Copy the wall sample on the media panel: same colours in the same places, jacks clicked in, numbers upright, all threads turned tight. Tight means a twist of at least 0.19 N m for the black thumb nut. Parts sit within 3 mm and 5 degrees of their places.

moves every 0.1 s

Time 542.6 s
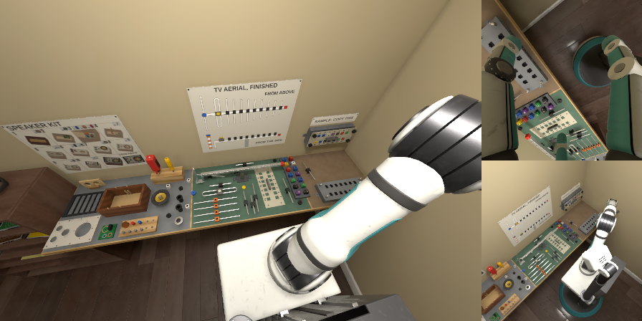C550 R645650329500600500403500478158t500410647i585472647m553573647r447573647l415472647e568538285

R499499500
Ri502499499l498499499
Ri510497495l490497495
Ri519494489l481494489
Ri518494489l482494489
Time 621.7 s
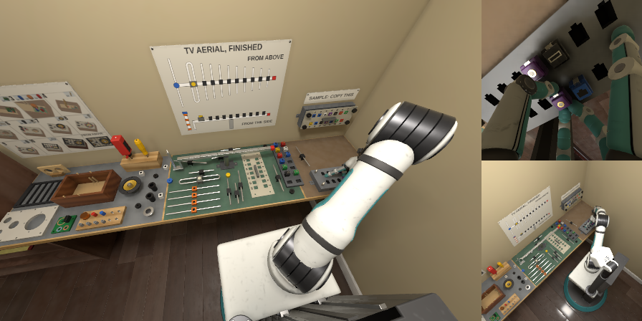C550 R638678366497600501516502401023t500479645i596469642m507518644r493518644l404469643e581554308

R499497499t500498499i503499498m502502500r497502500l498499499
R499490499m503502500l497499498
R498482499500499500500m502501500r498501500
R491475501500493500500t500499501i505499497m502501501r498501501l496499497
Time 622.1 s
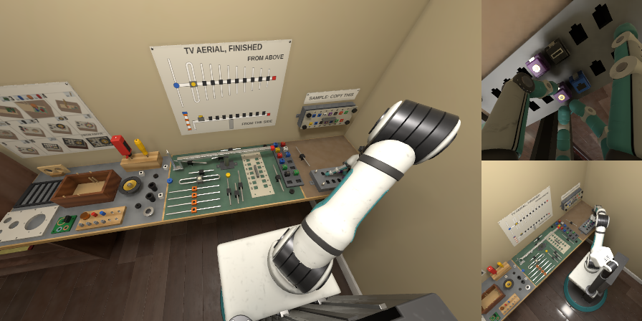C550 R637673366497600501518502402028t500478644i599468641m509520644r490519644l403469642e580552307

R480473503500486500500t500498502i509497493m504501502r497501502l491497493
R465482506500476499500t500498502m505501502r496501502l492497494
R454493509500467499500t500498501i506498495r496501501l487496490
R449499510500463499500i507498494m503501501r497501501
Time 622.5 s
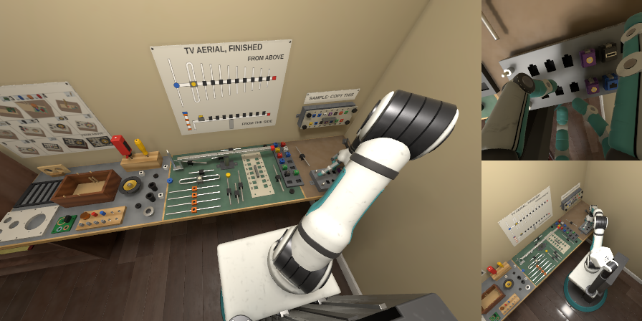C550 R621667369498600500555501417033t500475646i607465634m514520646r486520646l395466636e571546305

R449500510501463500500i506498495l493498494
R450501510501463500500l496499496
R450504509500463500500t500499500l496499496
R450507509500464500500l496499496
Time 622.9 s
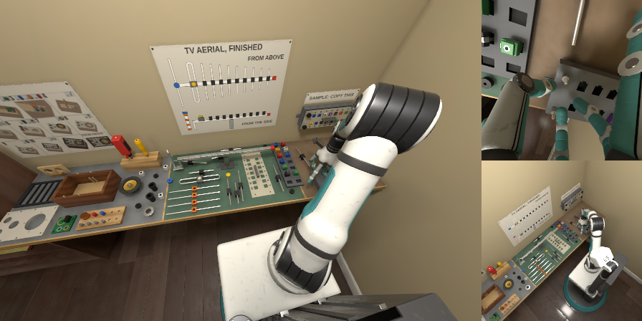C550 R600669374499600500591501459035t500474646i613464629m515521646r485521647l392465634e561542305

R451508510500465500500l493498494
R454507509500466500500l494498494
R459507508500470500500l496498496
R469505505500478500500l497499497
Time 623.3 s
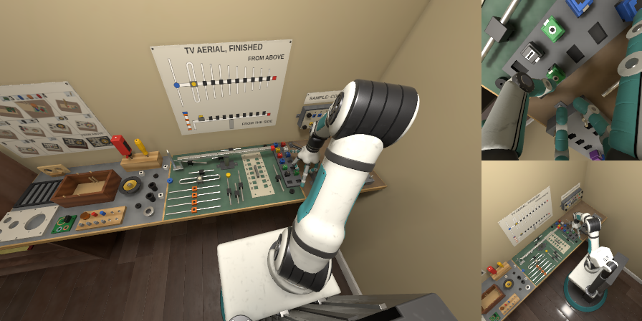C550 R581672378500600499600500506035t500474646i613464629m515521646r485521647l389464631e555542307

R480503503500486500500l497499497
R491501501501493501500
hold
R501499499500500500500
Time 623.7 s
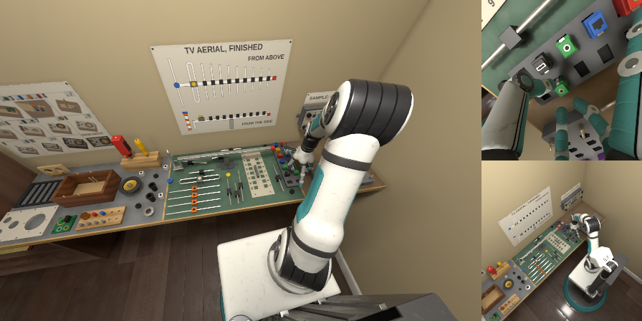C550 R577673378500600500599500515035t500474646i613464629m515521646r485521647l389464631e553542307

hold
hold
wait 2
R501499499
R502499499
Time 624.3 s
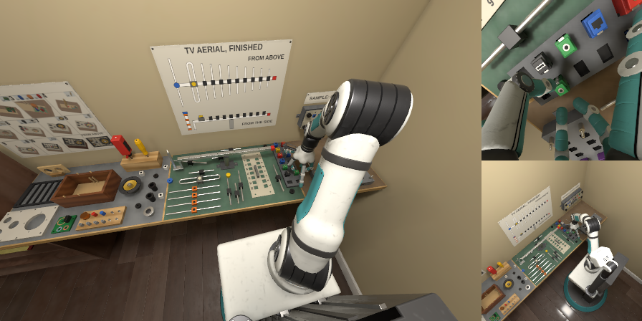C550 R577673379500600500599500515035t500474646i613464629m515521646r485521647l389464631e553542307

hold
hold
hold
R500507498
R500515498
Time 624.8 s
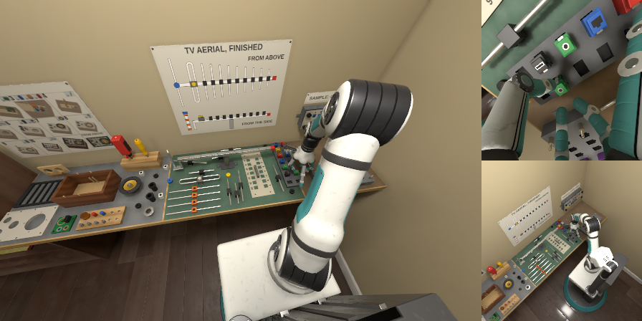C550 R578674379500600500599500515035t500474646i613464629m515521646r485521647l389464631e553542308

R500518499
R500515500t500501500m500499500r501499500l499499499
R500509499t500504500m498496500r503496500
Rt500508500m495493500r505493500
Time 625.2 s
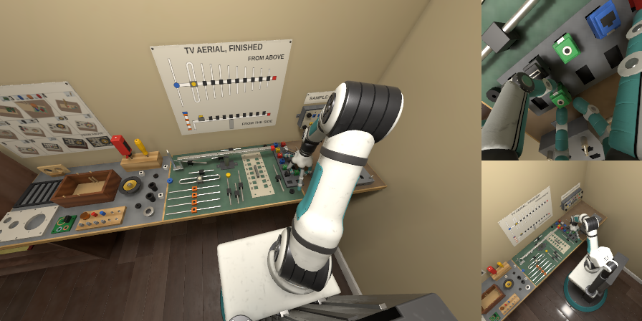C550 R577680378500600499599500515035t500474646i613464629m515521646r485520647l389464630e554544312

Rt500509500m496495500r503496500l499500499
Rt500504500m497496500r503495500
Rt500507496m496494496r505493496
Rt500522484i497501502m487482486r513481486l502501502
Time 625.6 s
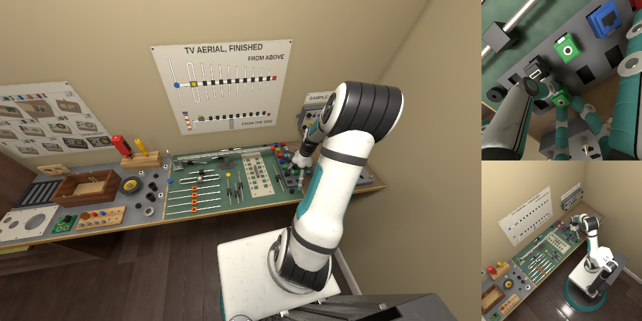C550 R577681378500600500599500515025t500479647i613464629m512517647r488516648l389464631e554544312

Rt500534473i494502505m481474477r519473476l504501504
R500498499t500534472i492502507m482474478r518473476l507502506
R500491499t500536470i494502505m486472478r515471476l507502506
R501482499t500536469i496501503r513470476l507502505
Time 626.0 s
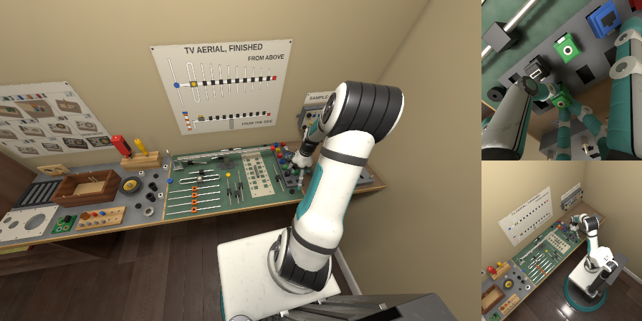C550 R577679378500600500599500515018t500482645i603466637m506516644r495516644l395466636e554544311

R503470499m488471477r512470476
R508463498500502501500r511469476l503501502
R524470496500513501500t500535470i498501501m489470477l505502503
R540483494500525500500l506502504
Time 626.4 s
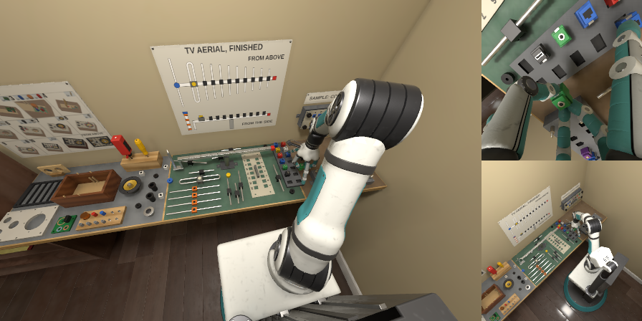C550 R580667378500600500599500512018t500482645i601467639m506515644r494516644l400467639e554540304

R549493493500531500500i498501501m490470478r511469476
R552497492500531500500i496501502r510468476l504501502
R553499492500531499500t500536469i495501503m491470478l502501501
R552499492500530499500i495502503r509468476
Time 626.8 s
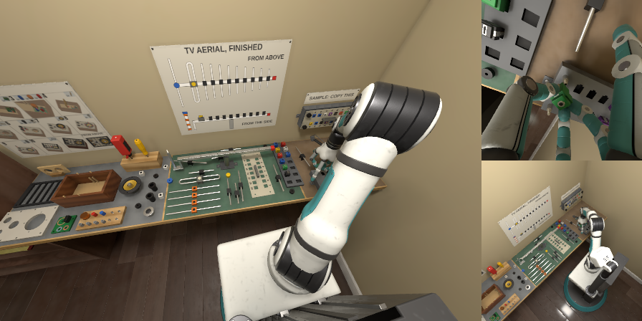C550 R604665375500600500592500461018t500481645i596469642m506515644r494515644l406469643e561542304

R551500492500530500500i495502502m492470478r509468477l502501501
R552500492500531500500
R552499492500531499500i497501501m493469479r508468477
R552499492500530499500i497501501r507468477l502501501
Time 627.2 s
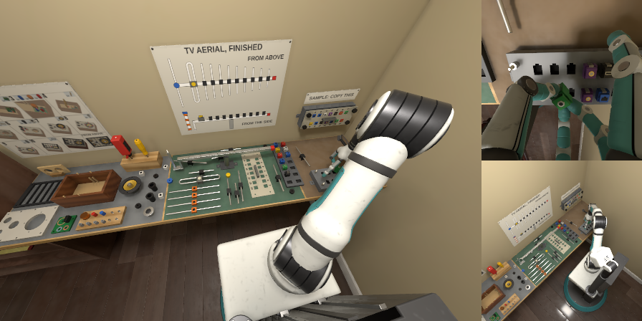C550 R627665372499600500565501424018t500481645i591471644m507515644r494515644l408470644e572547306

R551499492500530499500
R550500492500529499500
R544503493500526499500m494469480r506468478l502500500
R536507494500522499500
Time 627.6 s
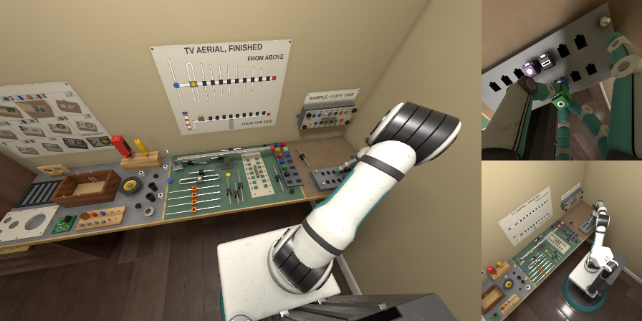C550 R646665369499600500531500405018t500481645i589471645m507515644r494515644l409471645e583554308

R520511497500513499500m495469480r505468478l501500500
R506513498
R499509499m496469480r504468478
hold
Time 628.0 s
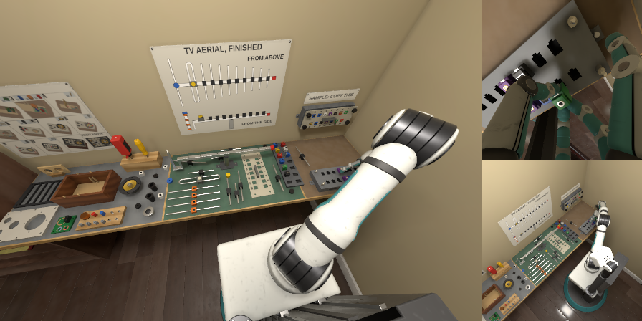C550 R654671368500600500515500401018t500481645i589471645m507515644r493515644l411471645e587558309

Rt500537468m497469480
Rm498469481r503467479
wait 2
R498498500m499469481r502467479
hold
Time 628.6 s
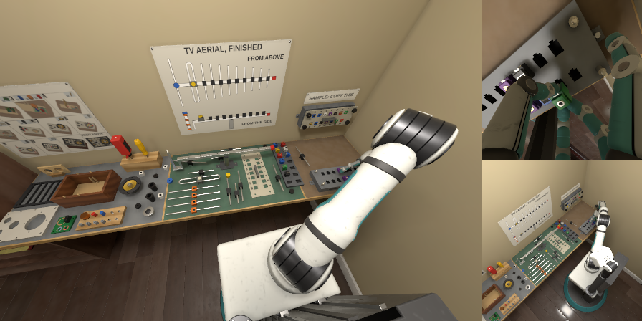C550 R654671368500600500516500401018t500481645i589471645m507515644r493515644l411471645e586558309

R498499499m500469481r501467479
hold
Rm501469482r500467480
hold
R499501499500500501500
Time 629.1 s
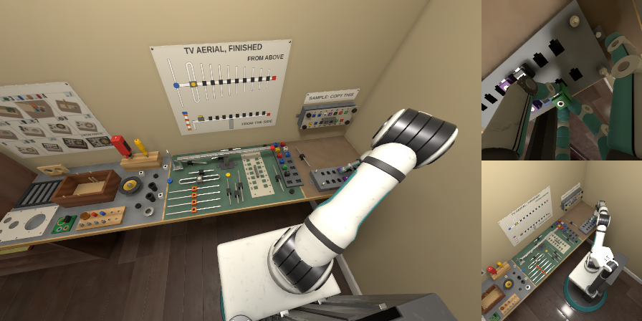C550 R653671368500600500516500401018t500481645i589471645m507514644r493515644l411471645e586558309

R499505499500501503500t500537467m502468482r499467480
R499507499500502503500
R500507499
R500507499m503469482r498467480
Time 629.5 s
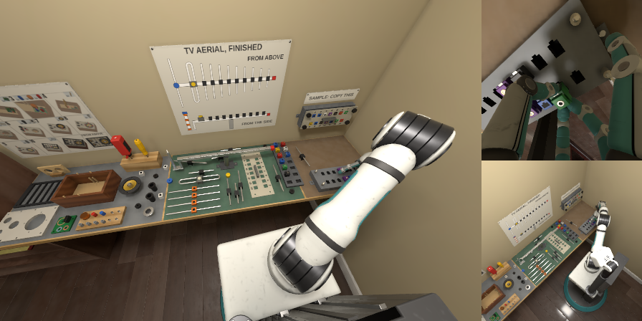C550 R653674368497600500514500401018t500480645i589471645m507514644r493514644l411471645e588560310

R499510499
R499514499
R499517499
R499515500
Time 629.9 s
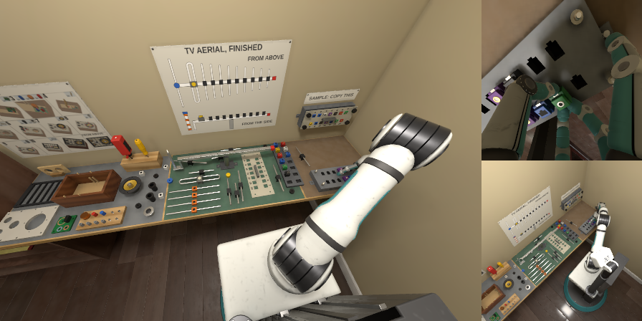C550 R654678368497600500514501401018t500481644i589471645m507514644r493514644l411471645e590562312

R499513500t500536470m484473476r517473475
hold
hold
hold
R499504499
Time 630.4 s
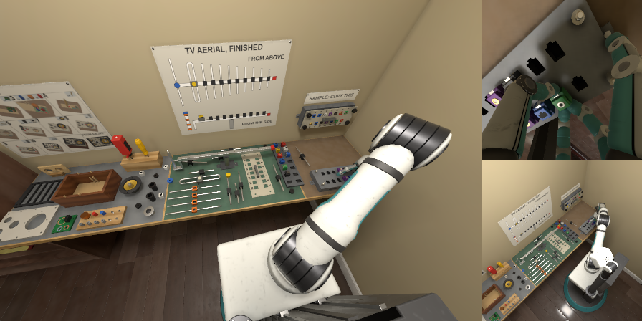C550 R654679369498600501514501401018t500481644i589472645m506515643r494515644l411471645e590562312

R499500499t500528480m488478484r512478483
R499499499t500511494m496492495r505492495
Rt500499500m499500500r500499500
R499498499m500500499r500500499
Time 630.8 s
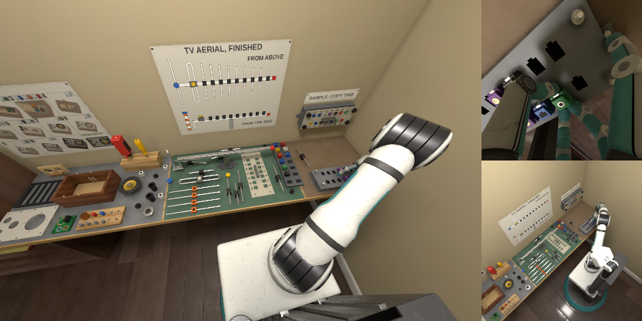C550 R653678368497600500514501401020t500480644i589471645m506516644r493516644l411471645e589562311

Rm500500499r500500499
R500498500t500500499m500500499r500500499
R499496500t500499499i503499499m502501500r498501500l497499499
R499489499m502501500r498501500
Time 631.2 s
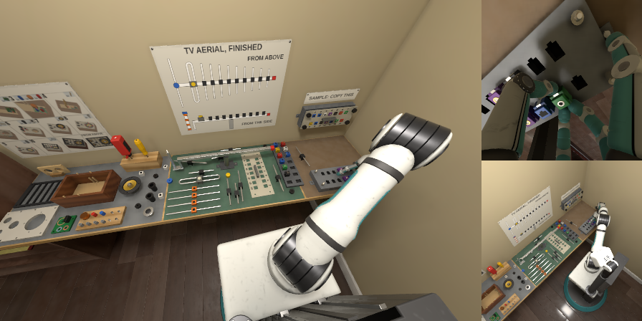C550 R653678368497600500514500401025t500478644i591471644m508518644r492518645l409470644e589562311

R497481499501499500500t500499500m502501500
R489475500501494500500i502499499l498499499
R477474501500489500500t500498501i511496493m504502501r496502501l489497493
R462483503500481500500t500498502i515495491m505502502r495502502l487496492
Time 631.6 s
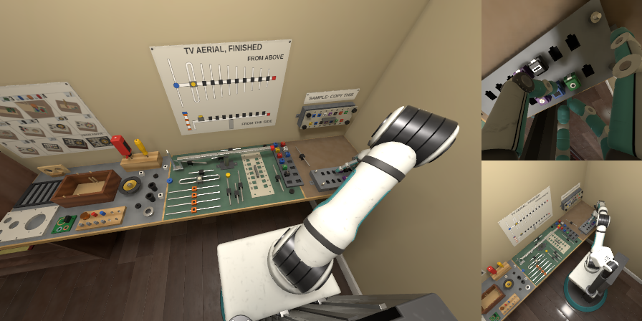C550 R646668369497600500526501403029t500476644i597469641m511519644r489519645l403468641e584556309

R451493504500475500500t500498502i515495490r495502502l487496491
R446499504500473499500i511496492m503502501r497502501l489496491
R446499504501473499500t500499501i506498495m502501501l492497493
R446499504501473500500
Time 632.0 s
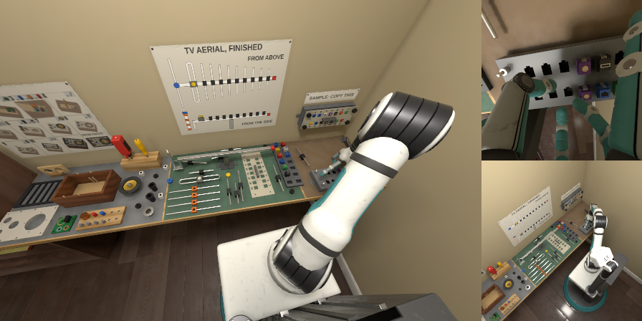C550 R624667371499600500562501422035t500474646i611464631m515521646r486521646l389464631e572548306

R446499504500473500500i502499498r499500500
R446501504500473500500i502499498
R447503504501473500500l499500499
R447505504500473501500
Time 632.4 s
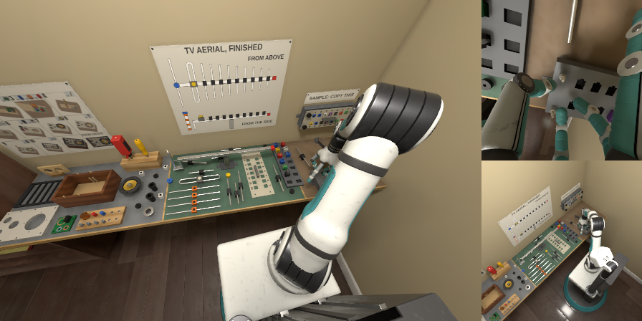C550 R601668373499600500588500453035t500474647i613463629m515521647r485521646l388463630e562542304

R447506504500474501500
R448506505500474500500
R448505504500473500500
R450505504501475500500
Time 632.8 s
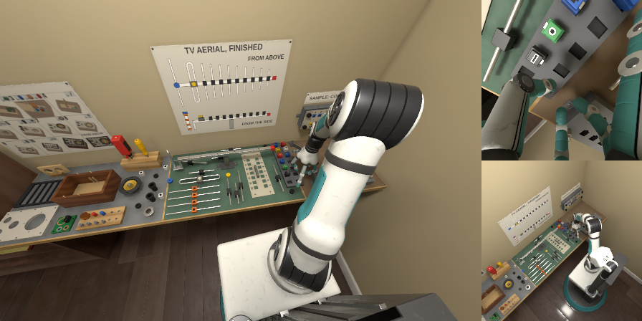C550 R578671375500600499600500492035t500474647i613463629m515521647r485521646l387463629e553540304

R455505503501478500500
R467504502500483501500
R479502501500489501500
R491501500500495501500
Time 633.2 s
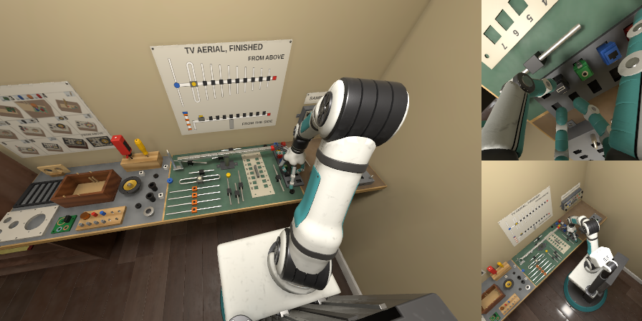C550 R565673377500600500599500514035t500474647i613463629m515521647r485521646l387463629e548540305

hold
R501499499
R500499499500500500500
R500499499
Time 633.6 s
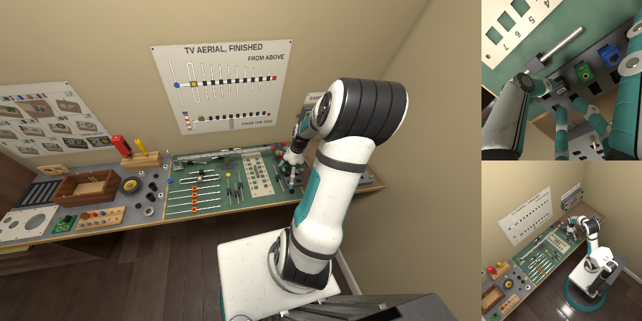C550 R565673377500600500599500515035t500474647i613463629m515521647r485521646l387463629e548540305

R501500499
R501507499500499500500
R500514499
R500517499501499500500
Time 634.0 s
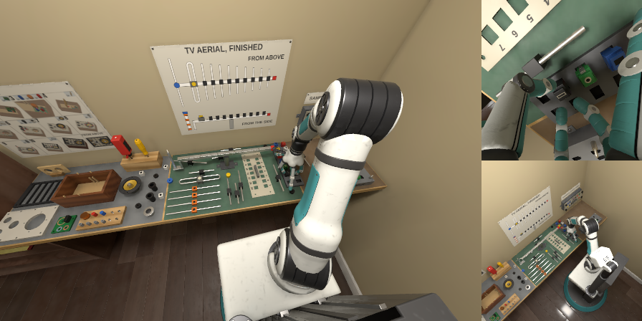C550 R565677377500600500599500516035t500474647i613463629m515521647r485521646l387463629e548541307

R500516499t500502500m499499500r501499500
R501509499t500505500m497496500r503497500
Rt500505500m495493500r505494500
R500499499500500500500t500505500m497496500r503497500
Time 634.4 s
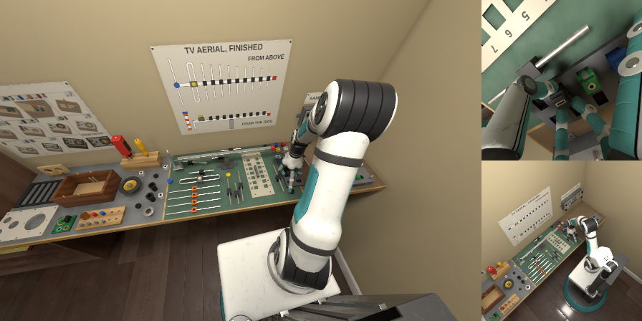C550 R565681376500600500599500516027t500478647i613463629m512517647r488517647l387463629e549542310

R500499499t500505500m497495500r503496500
Rt500508496i499500501m496494496r503495497l501500501
Rt500523485i497501503m487481487r512482488l504501504
Rt500535472i494502505m480472476r519473477l506502505
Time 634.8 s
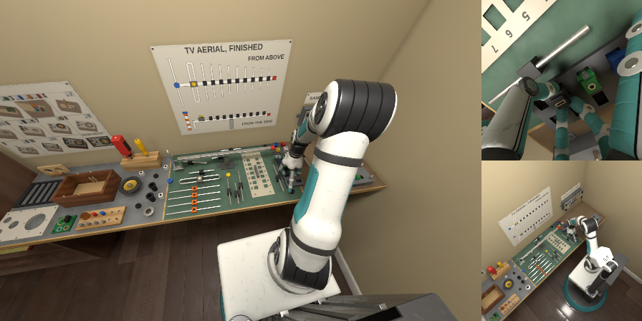C550 R565681377500600500599500516022t500481646i612463630m510516646r490516646l389464631e549542310

R500498499t500535472i493503507m481472476r518473477l506502505
R500491499t500536470i494502505m485470476r515472477l506502505
R501482499i494502505r513471478l506502505
R501471499t500536469i494502505m488469476r513471477l506502505
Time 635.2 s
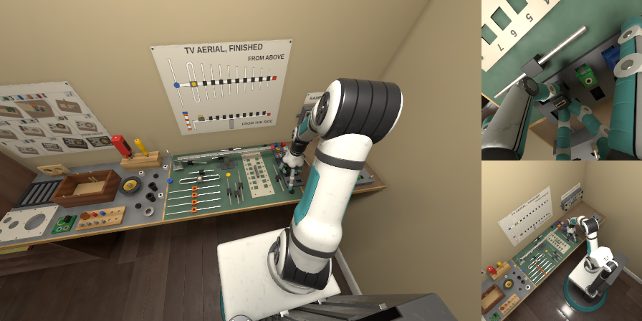C550 R565676376500600500599500516018t500482646i604466637m505516645r494516644l396466637e548541307

R503464499500498500500i494502504r512470477l506502504
R517470496500491500500i497501502m489469476l506502504
R533481492500482500500
R543491489499472500500t500537468i497501502m489468475r511469476l505502503
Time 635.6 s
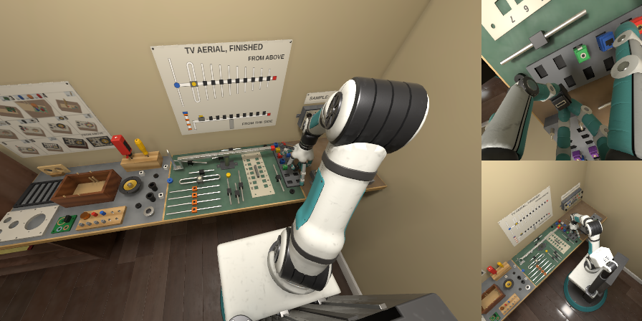C550 R574664375500600500594500535018t500482645i600468640m505516645r494516644l403468641e549538300

R546496488499465500500
R548498488500462500500i496501502m490467475
R549498487500460500500r510469477l503501501
R550498486500459500500i498501501m491467476l503501501
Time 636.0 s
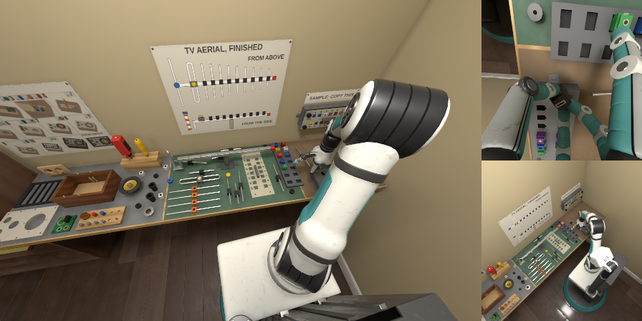C550 R595664369499600500559501581018t500482645i595469642m505515645r493515644l407470643e556538299

R549498487500459499500i497501502m492467476l503501501
R549498487500459499500i496501502r509468477l503501501
R550499487500458499500
R548502490500462499500t500538467i499500500m493467477r507469478
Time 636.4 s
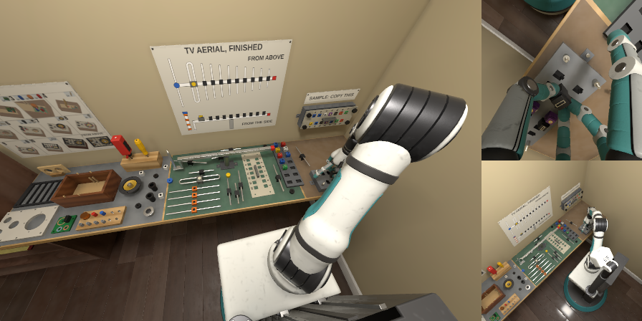C550 R617663364500600500502500600018t500481646i591470644m505515645r494515644l411471645e564541299

R541510496500475500500i499501500m494467477
R531516502500487500500
R520515505500495499500i498501501m495467477r506469478
R511510504
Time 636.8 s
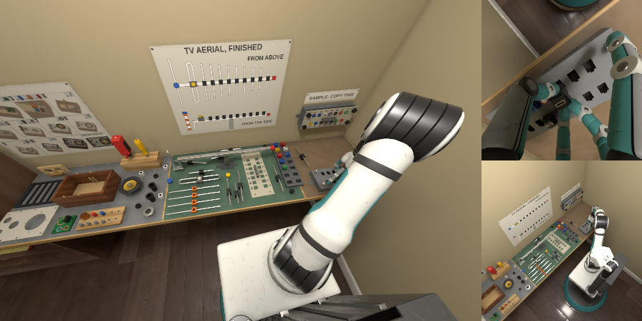C550 R629670365499600500484500599018t500481646i590471645m506515645r494515644l411471645e573546304

R504505502m496467478r505468479
hold
R499499499
Rm497467478r504468479
R499500499
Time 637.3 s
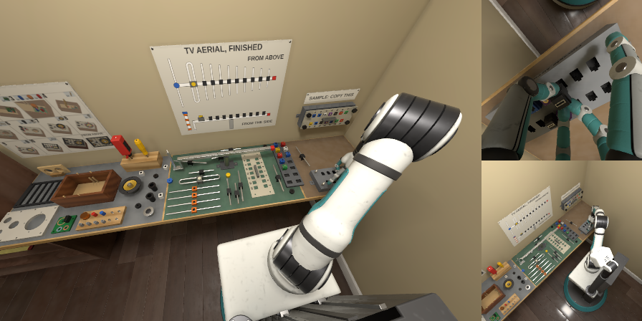C550 R630671365500600500484500599018t500481646i590471645m506515645r494515644l411471645e574548305

R499504500498499500500m498466479r503468480
R499507500497498500500
R499507500
R499507499t500539466m498467479r501468480
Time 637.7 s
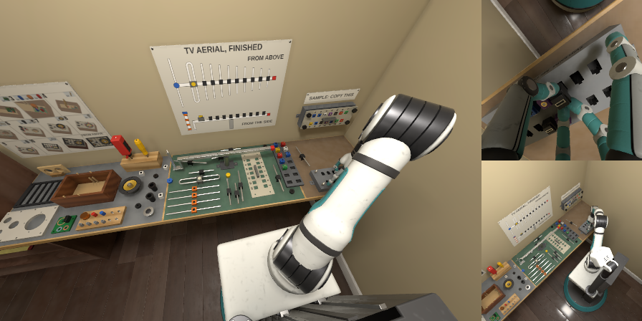C550 R629673365500600497482503598018t500481646i590471645m507514645r494514644l411471645e575549307

R499510499
R499513499m499467479r500468481
R500515499
R500515499
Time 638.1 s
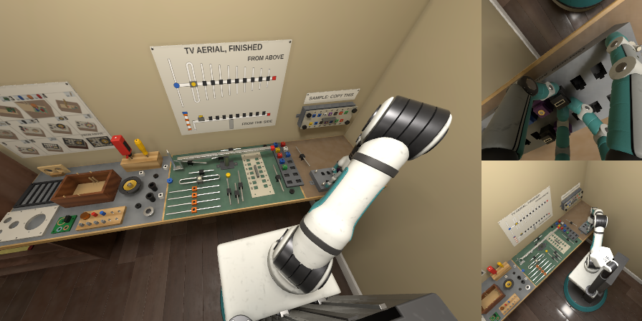C550 R630678366500600497482503598018t500480646i590471645m508513645r493513644l411471645e577551309

R499512499499500500500
Rt500539468m482472474r517473475
hold
R499510498
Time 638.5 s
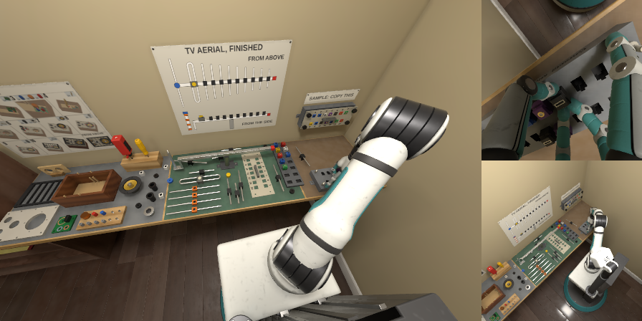C550 R630679366501600496482504598017t500480645i590471645m506514644r494514644l411471645e577552310

R499508499
R499504499
R499500499t500528482m488480485r511481486
Rt500507496m497495497r503495497
R499499499t500499500m501500500r500501500
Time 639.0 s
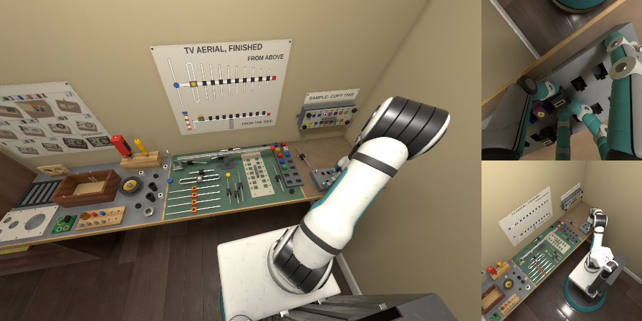C550 R629678365500600496482504598019t500479646i590471645m507514644r494514644l411471645e576551309

hold
R499499498t500500499m500500499r500500499
R499498498t500500499r500500499
R500496499t500498500i502500499m502502500r498502500l498499499
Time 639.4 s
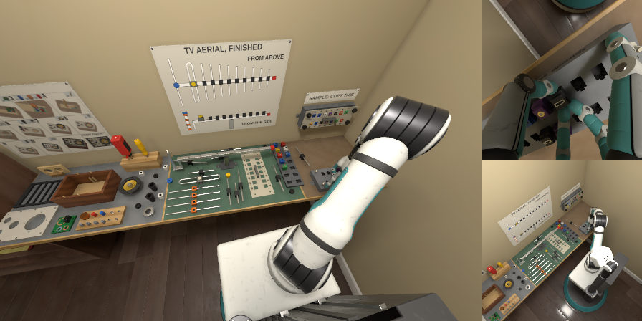C550 R629678365500600496482504598023t500477646i590471645m507516645r492516644l411471645e576551309

R500489499t500498500m503502500r498502500
R497481500500499500500
R490474502501494500500i504498498m502502500r498502500l496499498
R480474505501487500500i512496493m504503501r496502501l487496493
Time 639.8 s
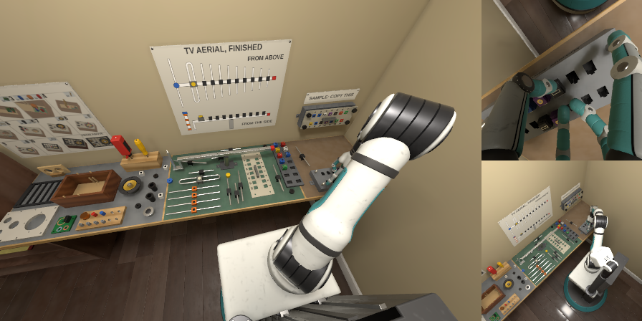C550 R627670366500600497476503597029t500475646i593470644m510518645r490519644l408470643e573548306

R466483510500478500500t500499501i513495492r495502502l484495490
R455494514500471501500i513496491m504502502r496502502l485495490
R451499515501469501500i511496491l490497492
R452500515501469501500i509497493r498501501l493498494
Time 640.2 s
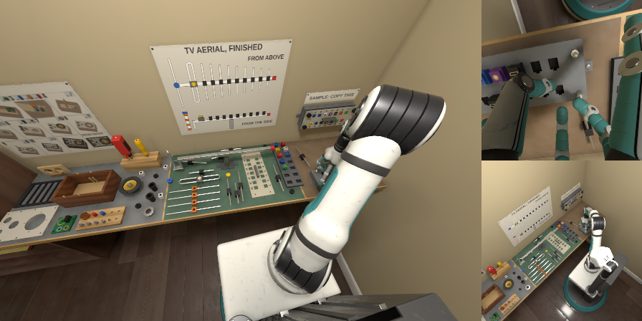C550 R608667372501600498438502579035t500474647i608465633m515521647r486521646l390464632e564544305

R452501515501469501500i506498495
R452502514500469501500l496499496
R453503514501469501500
R453505514501469501500
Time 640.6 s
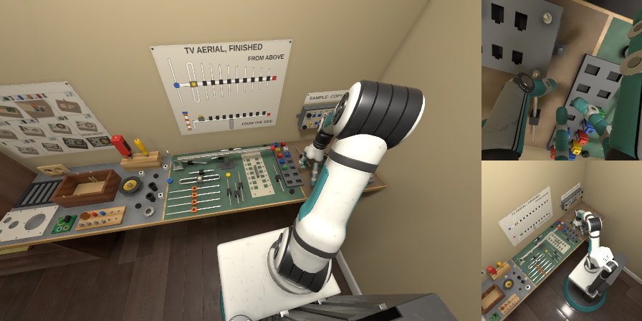C550 R587669379501600499409501542035t500474647i612463629m515521647r485521647l390464632e557542307

R453507515501469501500
R454508514501470501500
R458507513501472501500
R464505511500476501500
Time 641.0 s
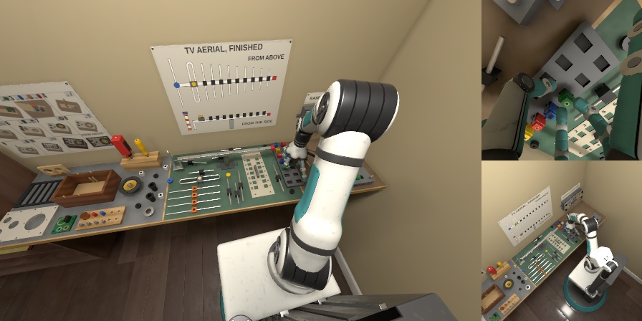C550 R570672385501600500400501503035t500474647i612463629m515521647r485521647l390465632e550543310

R474503508500483501500
R484502504501489501500
R493500501
hold
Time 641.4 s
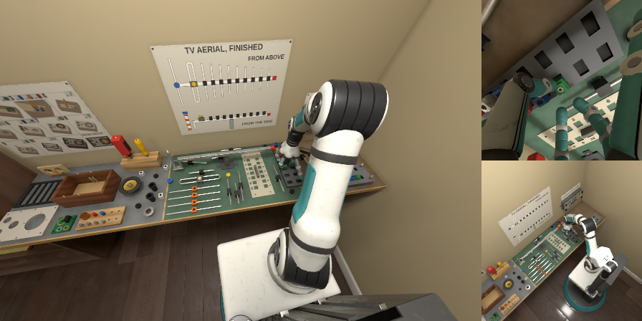C550 R562673388500600500401500485035t500474647i612464629m515521647r485521647l390465632e548543312

R501499499500500500500
R501500499
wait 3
R501499499
hold
R501499499
hold
hold
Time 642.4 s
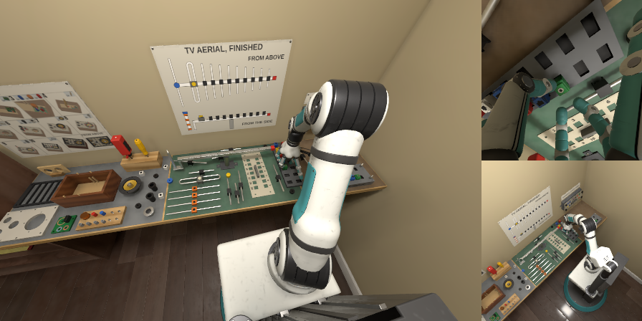C550 R562673387500600500401500485035t500474647i612464629m515521647r485521647l390465632e548543312

R501508499500501500500
R501515499
R501518499
R501515499t500502500m499498500r501498500l497499497
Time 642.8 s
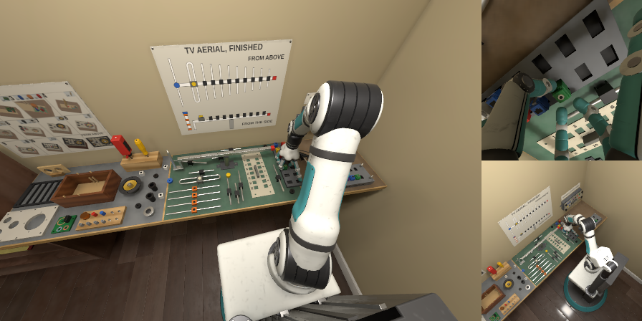C550 R563677387500600500401500486035t500474647i612464629m515521647r485521647l390465632e548545315

R500509499t500505500m497495500r503496500
Rt500508500
R500499499t500505500m497495500r503496500
Rt500501500m497495500r504495500
